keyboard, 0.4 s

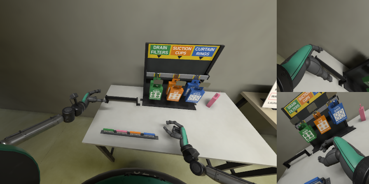R 174 534 265, -73 28 63, 61 -15 78, 22, tips 15 28 124, 24 65 126, 6 65 125, -10 40 66, -21 39 60. L -258 464 450, 76 38 52, 57 -1 -82, 96, tips 15 12 123, 24 -105 125, 6 -107 125, -10 -40 66, -21 -39 59. Base. Head 6 43. Camera 653, 0 69 73, 100 0 0

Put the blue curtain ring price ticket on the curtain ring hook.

R> a18 r19 s29 k3 q15 l2
